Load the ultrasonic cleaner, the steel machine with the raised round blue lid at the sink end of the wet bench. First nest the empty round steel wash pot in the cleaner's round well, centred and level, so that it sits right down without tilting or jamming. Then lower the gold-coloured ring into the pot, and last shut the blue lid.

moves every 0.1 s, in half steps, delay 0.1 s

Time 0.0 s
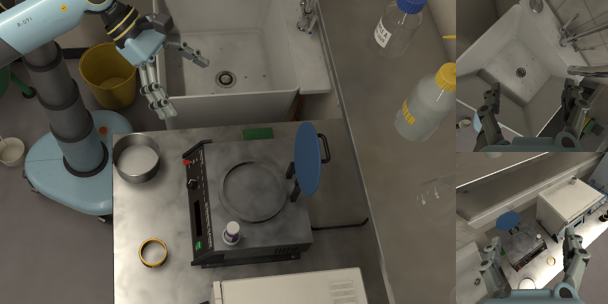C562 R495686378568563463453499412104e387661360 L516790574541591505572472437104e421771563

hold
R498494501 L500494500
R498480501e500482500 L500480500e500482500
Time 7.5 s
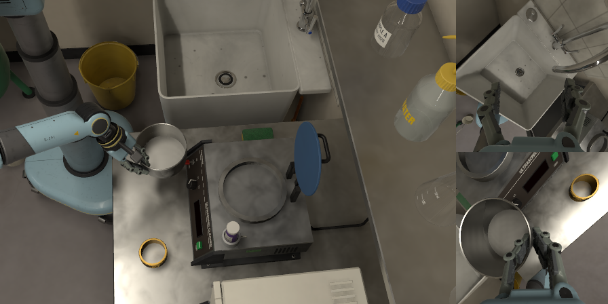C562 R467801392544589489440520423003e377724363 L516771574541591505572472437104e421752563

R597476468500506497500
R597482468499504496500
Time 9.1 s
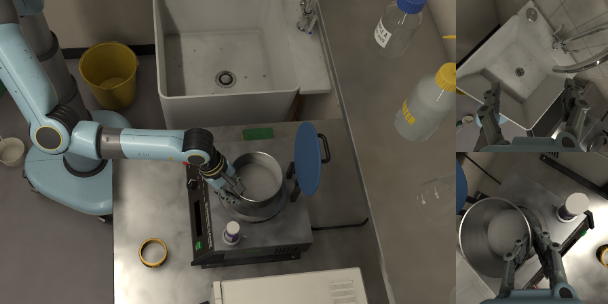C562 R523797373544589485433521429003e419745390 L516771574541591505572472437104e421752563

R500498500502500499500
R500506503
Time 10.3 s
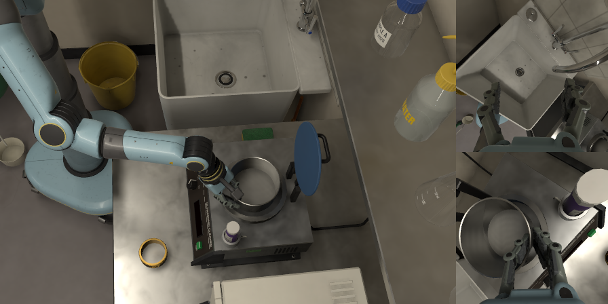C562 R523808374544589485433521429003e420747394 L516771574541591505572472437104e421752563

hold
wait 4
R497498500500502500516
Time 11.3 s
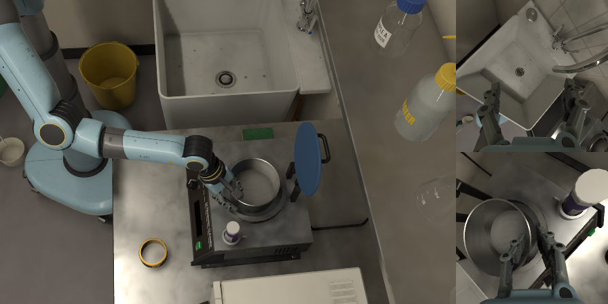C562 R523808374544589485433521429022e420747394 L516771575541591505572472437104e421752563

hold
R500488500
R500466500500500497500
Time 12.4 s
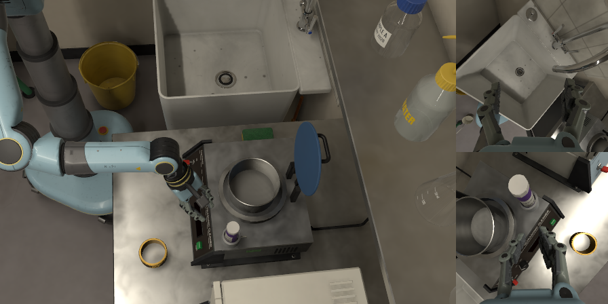C562 R498803361539589477427515433032e397738373 L516771574541591505572472437104e421752563

R410546453496506508505
R410546456496506508500
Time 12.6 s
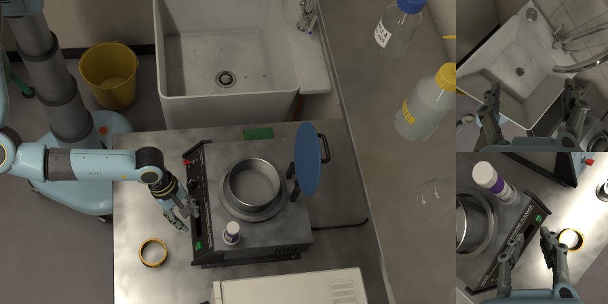C562 R488808356536590475425512435037e391734369 L516771575541591505572472437104e421752563

R411546458495506506500
R414544458496508505500
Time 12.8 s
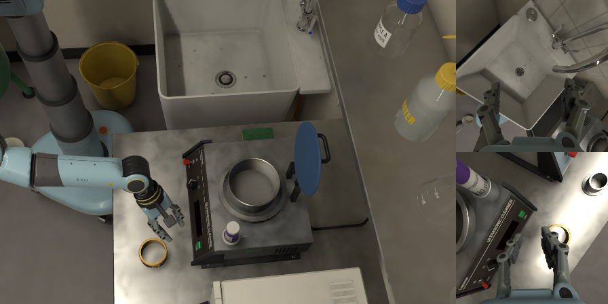C562 R478813351534590472423509436037e386730366 L516771574541591505572472437104e421752563

R424538461496506505500
R434532468496504505500
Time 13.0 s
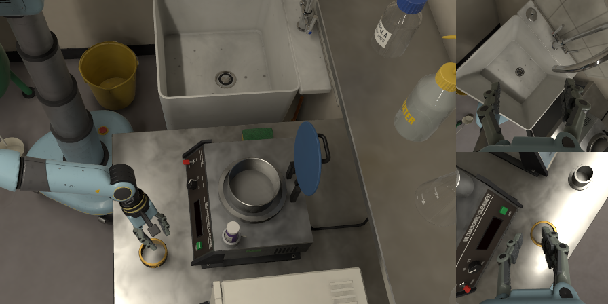C562 R469817347532590471422507438037e382726364 L516771574541591505572472437104e421752563

R448524475498504504500
R461518482500504503500
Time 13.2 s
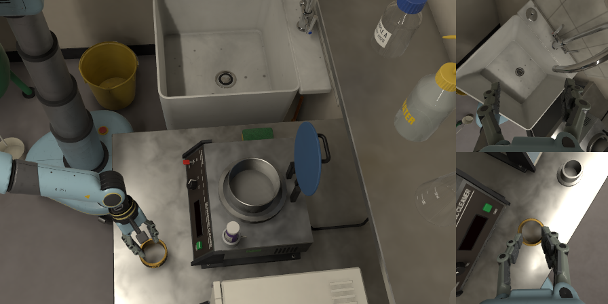C562 R463820344530590469421506439037e379725363 L516771574541591505572472437104e421752563

R476510488
hold
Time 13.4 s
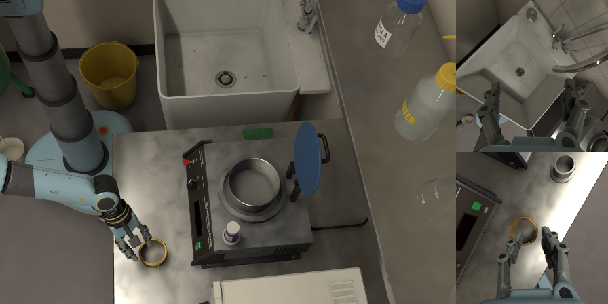C562 R460821342529590469420505440037e378724363 L516771574541591505572472437104e421752563

hold
hold
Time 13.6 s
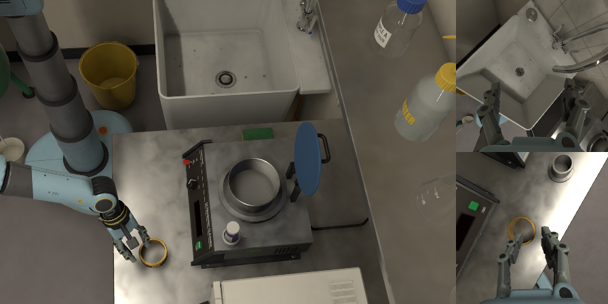C562 R460821342529591469420505440037e378723363 L516771574541591505572472437104e421752563

R498518494498500501496
R496536488498500501493
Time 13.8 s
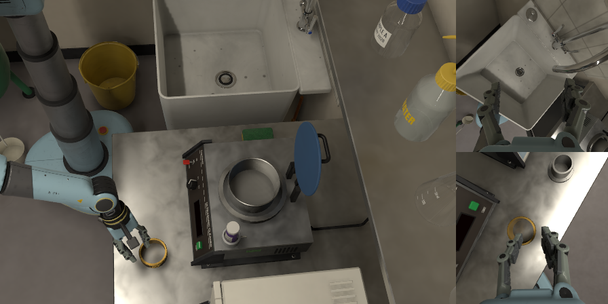C562 R460823342529591469420505440036e378725364 L516771575541591505572472437104e421752563

R497544490
R498542491
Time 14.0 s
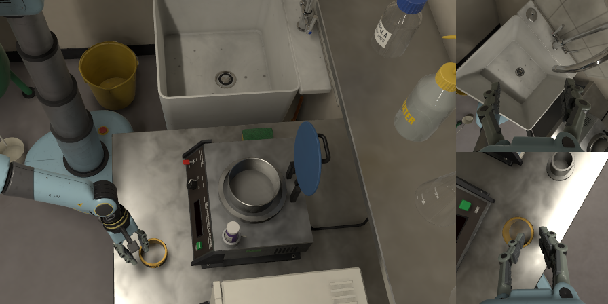C562 R459828340528591469420504440030e378731367 L516771574541591505572472437104e421752563

R498538494
R499532496
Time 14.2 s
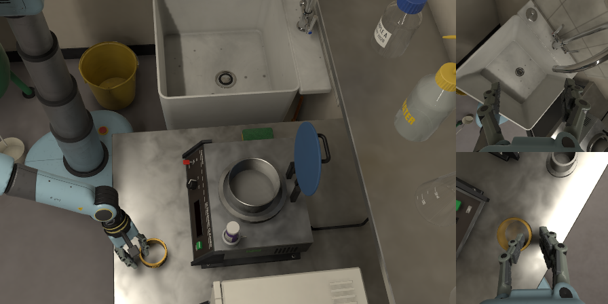C562 R459832340528591469420504440030e379735370 L516771574541591505572472437104e421752563

R502526496
R503522498
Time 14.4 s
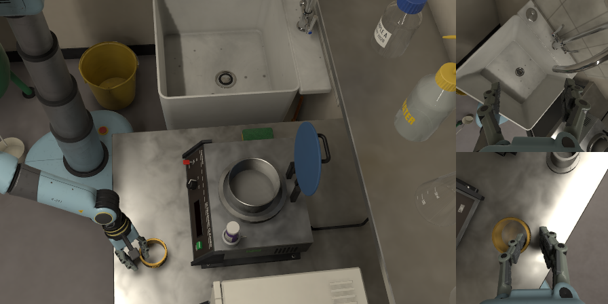C562 R459835339528591469420504440030e380737372 L516771574541591505572472437104e421752563

R500514500
hold
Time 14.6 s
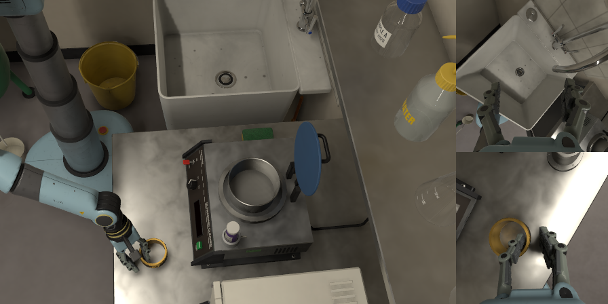C562 R459837339528591469420504440030e381739374 L516771574541591505572472437104e421752563

hold
R499500498500500500470
hold
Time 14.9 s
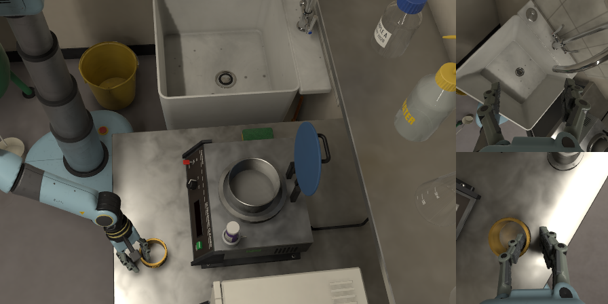C562 R459837339528591469420504440030e381739374 L516771575541591505572472437104e421752563

hold
hold
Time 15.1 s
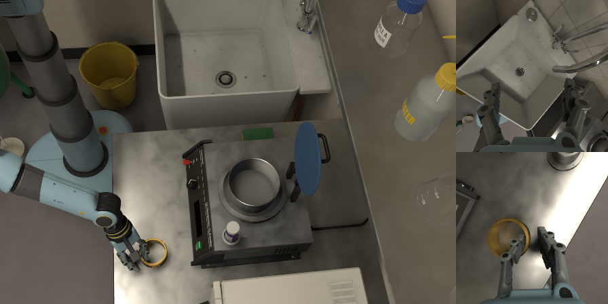C562 R459837339528591469420504440011e381739374 L516771574541591505572472437104e421752563

R498498501
hold
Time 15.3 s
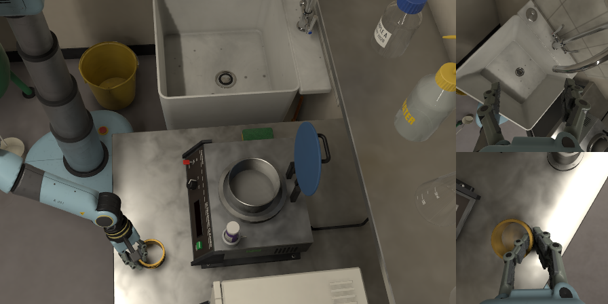C562 R459837339528591469420504440005e381739374 L516771574541591505572472437104e421752563

hold
hold
R500476500
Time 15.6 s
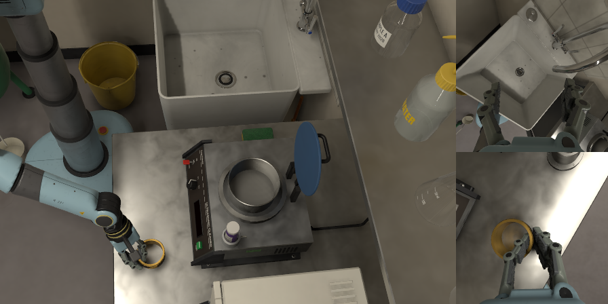C562 R459837339528591469420504440005e381739374 L516771574541591505572472437104e421752563

R502452503
R514432512500498500500
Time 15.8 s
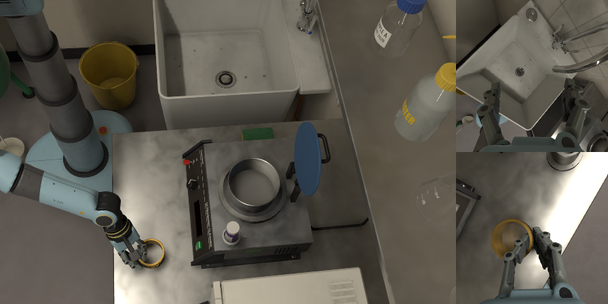C562 R459834339528591468420504440005e380735370 L516771574541591505572472437104e421752563

R530420519500494500500
R549420528500490500500
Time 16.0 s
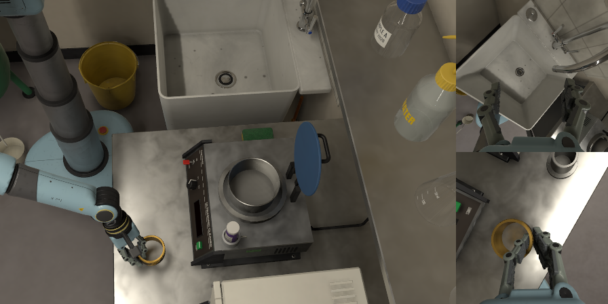C562 R462826340529590468421504439005e380729366 L516771574541591505572472437104e421752563

R563426535501488502500
R572428540500488500500
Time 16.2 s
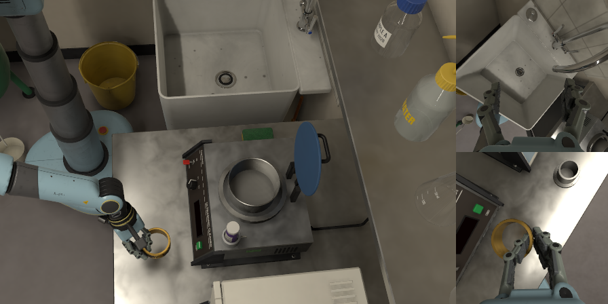C562 R468818343530590470423504436005e383725364 L516771574541591505572472437104e421752563

R573430542500486500500
R573434542502486499500
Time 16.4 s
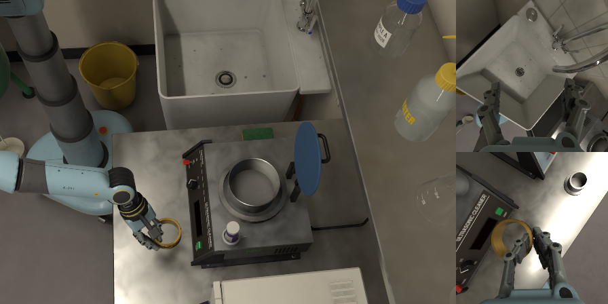C562 R476810348531591471426503432005e387725364 L516771574541591505572472437104e421752563

R576438542500486497500
R579442543499486498500
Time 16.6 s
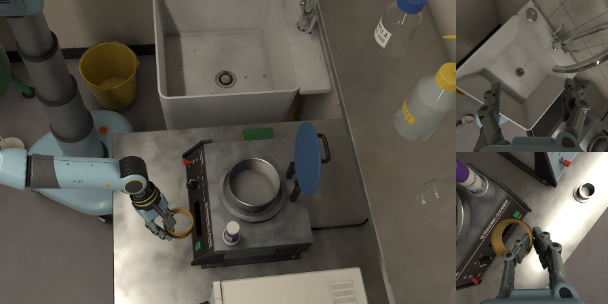C562 R484803352532591473430504429005e391728365 L516771574541591505572472437104e421752563

R580444544499488498500
R583448545499488498500
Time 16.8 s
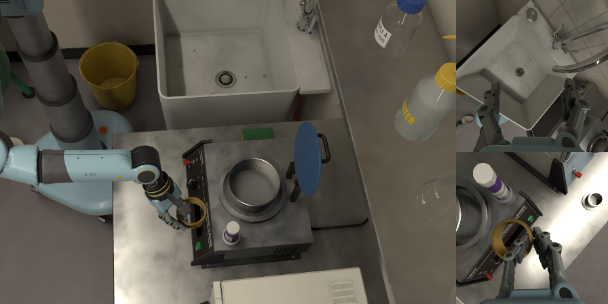C562 R493797357534591475434504425005e397732369 L516771574541591505572472437104e421752563

R584456546502488499500
R588470548500488497500
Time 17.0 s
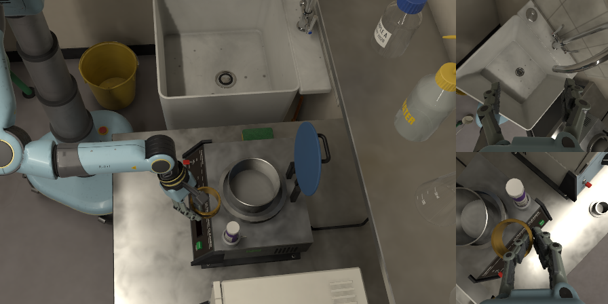C562 R502792362535591476437504422005e405737375 L516771574541591505572472437104e421752563

R591482548499490498500
R588492548499492498500
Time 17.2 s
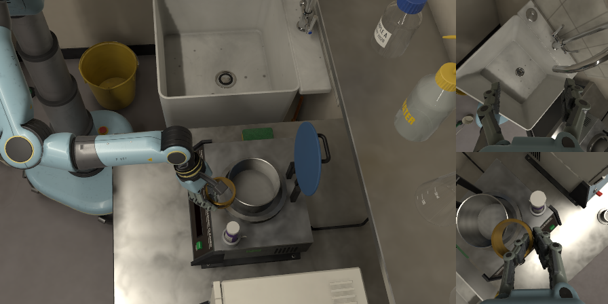C562 R512790367536591479441504419005e415742384 L516771574541591505572472437104e421752563

R584498546499492498500
R572502540499492498500
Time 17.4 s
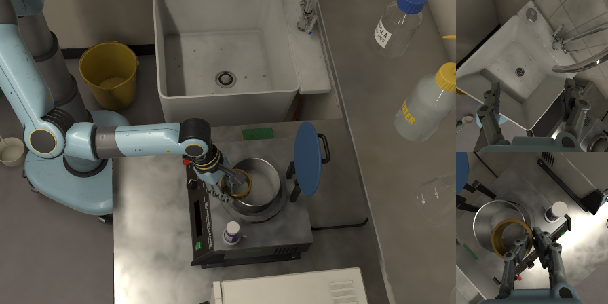C562 R522790372536591480444504417005e425743392 L516771574541591505572472437104e421752563

R559502533499494496500
R541502524499496496500
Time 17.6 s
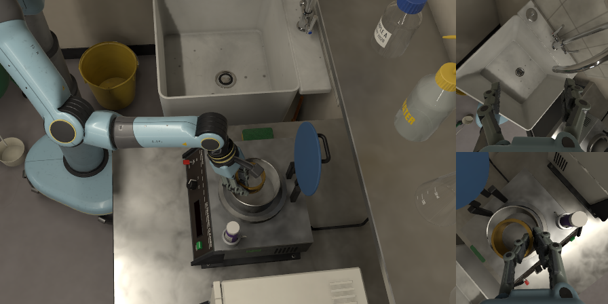C562 R530790377537591481446504416005e431743398 L516771575541591505572472437104e421752563

R527502515
R513502507
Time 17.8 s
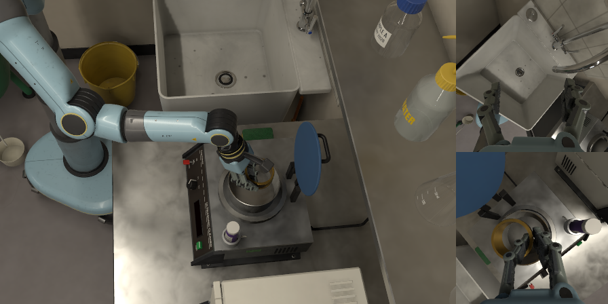C562 R534790379538591481448504415005e434742401 L516771575541591505572472437104e421752563

hold
hold
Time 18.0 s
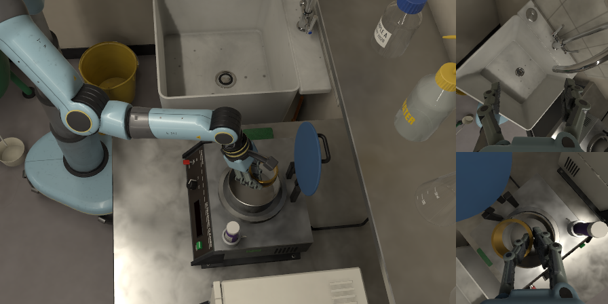C562 R535791380538591481448504415005e435742401 L516771575541591505572472437104e421752563

hold
hold
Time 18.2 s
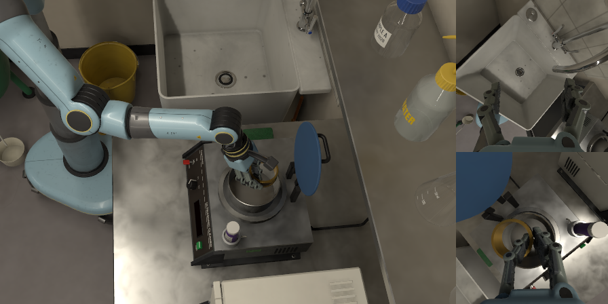C562 R535791380538590481448504415005e435742401 L516771574541591505572472437104e421752563

R498520501
R497542502
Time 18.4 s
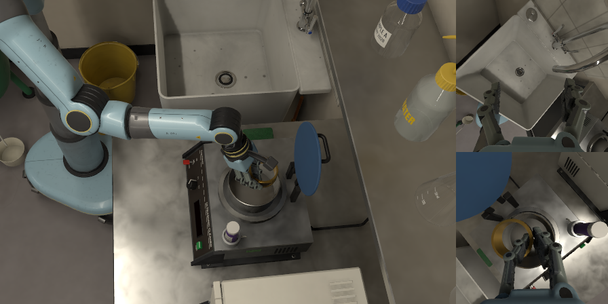C562 R535791380538590481448504415005e435742401 L516771574541591505572472437104e421752563

R497554502
R498554501
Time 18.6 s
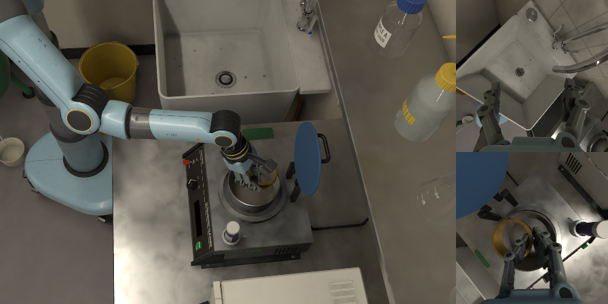C562 R535797380538591481448504415005e435743403 L516771575541591505572472437104e421752563

R500550500
R500542500
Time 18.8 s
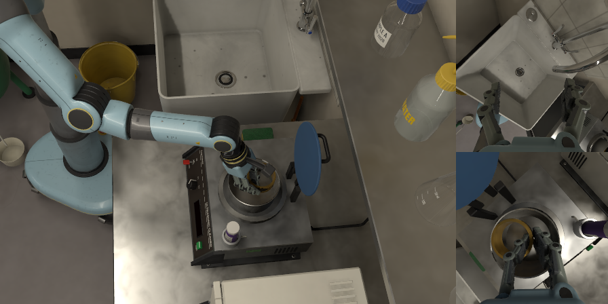C562 R535803380538591481448504415005e436743405 L516771574541591505572472437104e421752563

R498532501
R497522500
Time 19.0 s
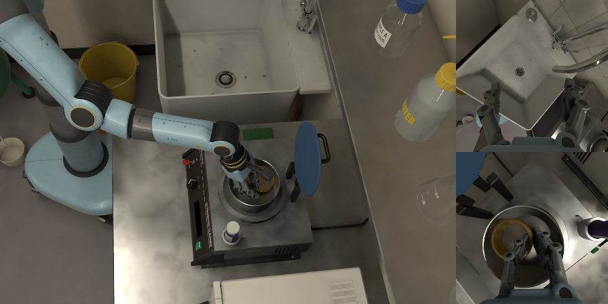C562 R535808380538591481448504415005e436743406 L516771574541591505572472437104e421752563

R497518500
R500518500
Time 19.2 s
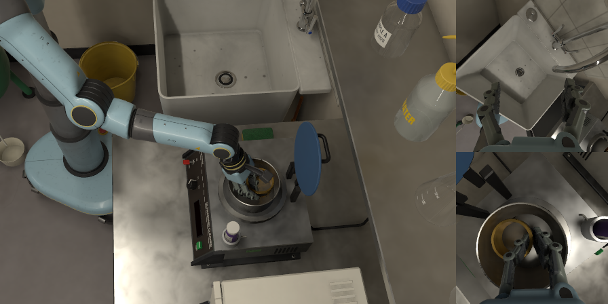C562 R535810380538590481448504415005e437743406 L516771574541591505572472437104e421752563

hold
R498502501
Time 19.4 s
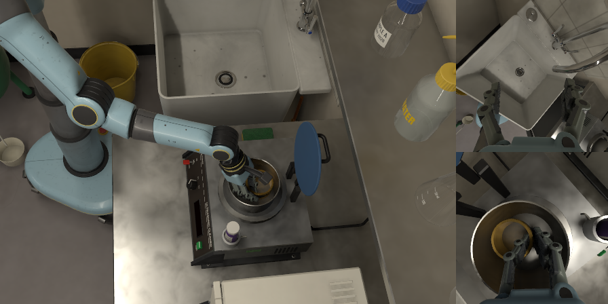C562 R535812380538590481448504415005e437743407 L516771574541591505572472437104e421752563

hold
hold
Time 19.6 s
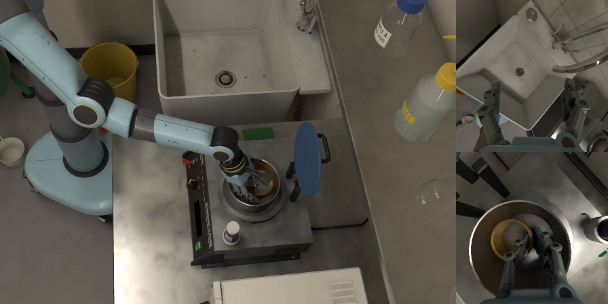C562 R535812380538590481448504415005e437743407 L516771575541591505572472437104e421752563

R498500501500500500510
hold
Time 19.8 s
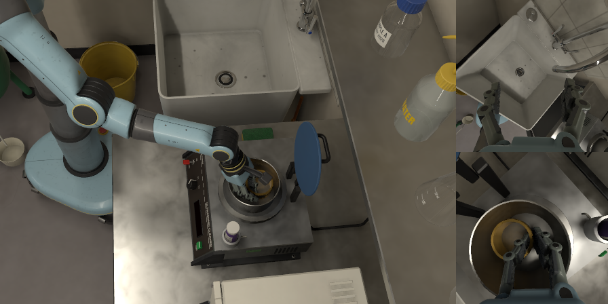C562 R535812380538590481448504415005e437743407 L516771575541591505572472437104e421752563

R500500500
hold
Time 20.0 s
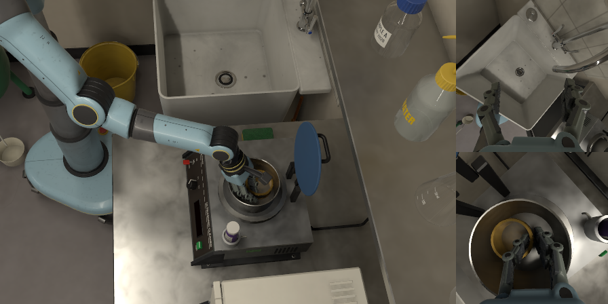C562 R535812380538590481448504415016e437743407 L516771575541591505572472437104e421752563

R500486500
R500464500
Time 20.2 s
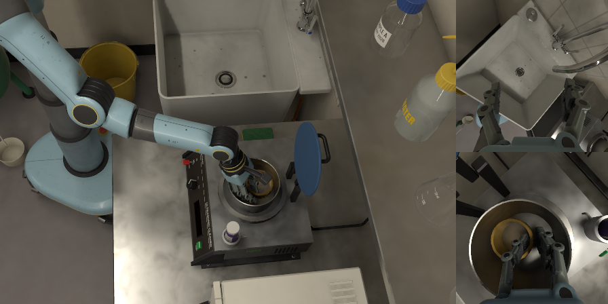C562 R535812380538590481448504415016e437743406 L516771575541591505572472437104e421752563

R498442501
R500428503
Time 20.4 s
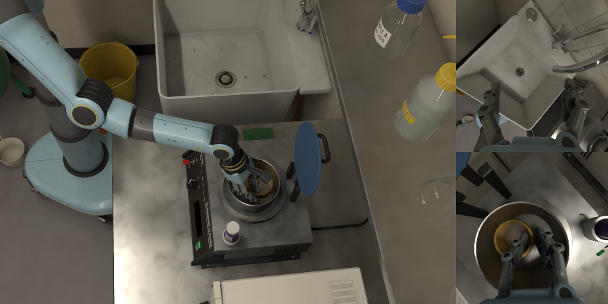C562 R535807380538590481448504415016e435744405 L516771574541591505572472437104e421752563

R504418515499504498503
R513412536492512493500
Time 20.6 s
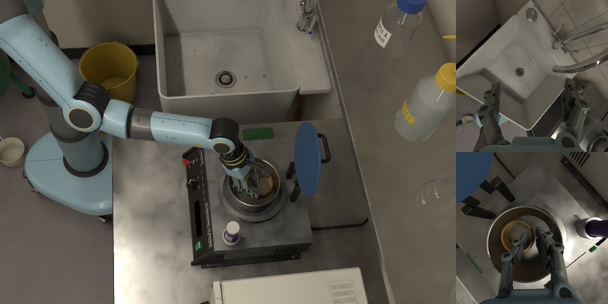C562 R535799381538590480447504415016e435744404 L516771574541591505572472437104e421752563

R520416555489520489514
R526424569485526487500
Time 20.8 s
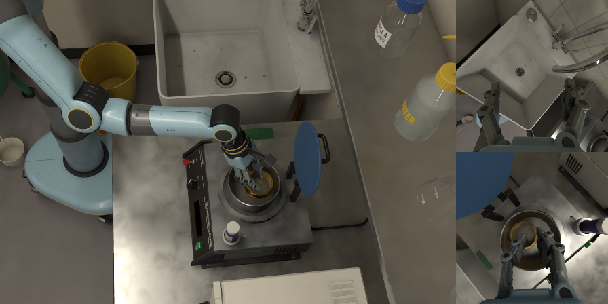C562 R537789386540588475443503418021e435745408 L516771574541591505572472437104e421752563

R528432575482528484518
R528438575481528482500
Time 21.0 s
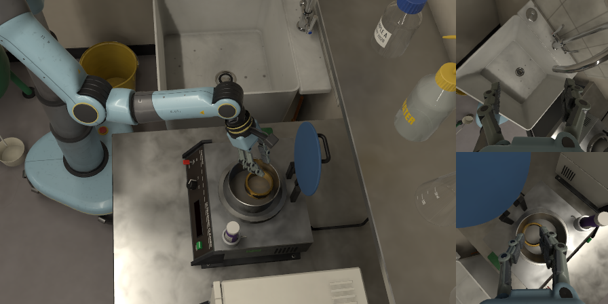C562 R540782393542584466435501424033e438746416 L516771575541591505572472437104e421752563

R528440569481528482517
R530444565481528482500
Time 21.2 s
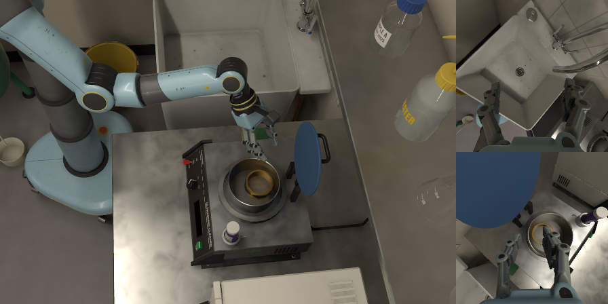C562 R543775401544578455428501431045e442746426 L516771575541591505572472437104e421752563

R535448561481528482500
R541452556481528482500
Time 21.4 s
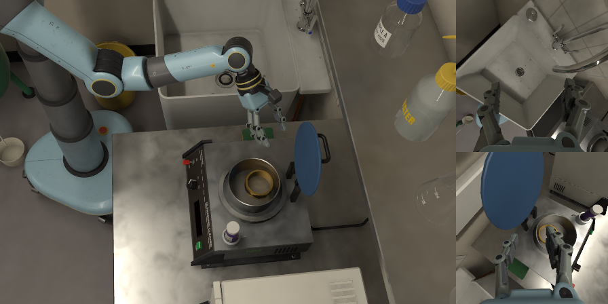C562 R547769408543572446421501438054e446743436 L516771574541591505572472437104e421752563

R544456550481526482500
R546462543481524482500
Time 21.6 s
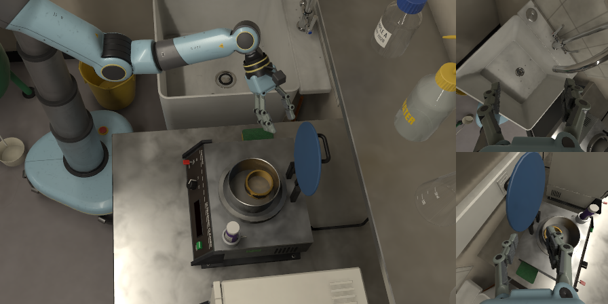C562 R552764414542565436415502447054e451737444 L516771575541591505572472437104e421752563

R545468531481522482500
R539478515484518482500
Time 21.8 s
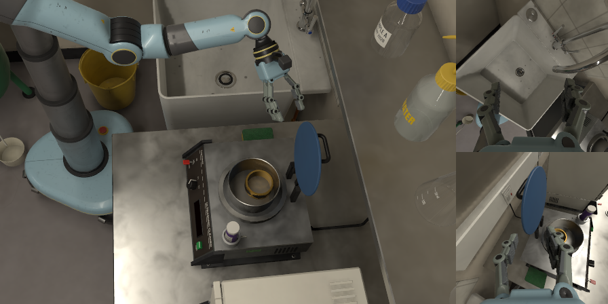C562 R557761418540557428411504454054e457728449 L516771575541591505572472437104e421752563

R531492494491510485489
R521510468497504487500
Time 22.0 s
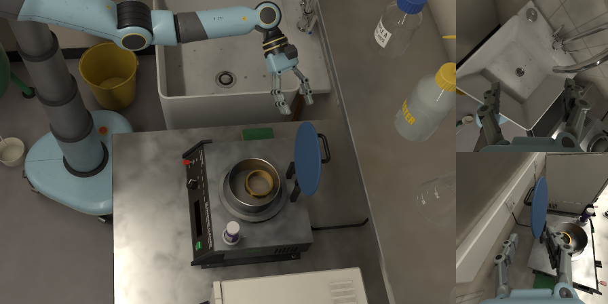C562 R561759419539550423409507459054e461721450 L516771575541591505572472437104e421752563

R513520452501500492483
R507524454504498495500
